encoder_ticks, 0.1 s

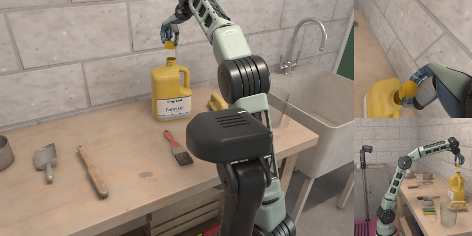R joints -13 17 -29 58 31 76 -36, 907 -70 1221, 0 2 -100, 91 41 1, 41, tips 13 12 104, 17 64 105, 3 66 105, -11 60 102, -23 61 92. Camera -75 411 1560, 75 -39 -54, -46 -89 1
1903,2247,1721,2711,2403,2912,1637,41,13,12,104,17,64,105,3,66,105,-11,60,102,-23,61,92

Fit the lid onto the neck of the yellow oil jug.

1913,2252,1721,2708,2410,2912,1629,26,11,31,101,17,53,103,3,60,104,-10,58,101,-23,61,92
